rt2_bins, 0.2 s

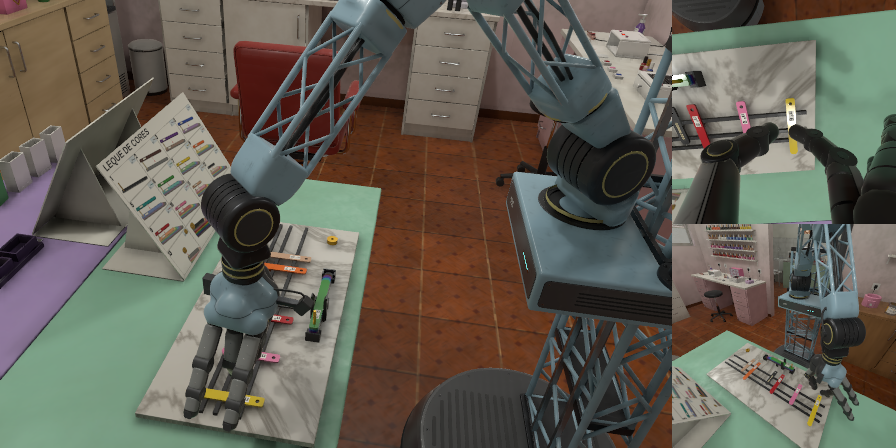R 616 373 113, 0 0 -100, 14 99 0, 13, tips 0 -19 176, 30 125 157, 0 17 178, -30 125 157. Camera 421 944 778, 10 -82 -56, -99 -15 5

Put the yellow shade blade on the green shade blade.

0 132 137 115 127 127 146 233 128 128 128 128 128 128 128 128 128 128 128 128
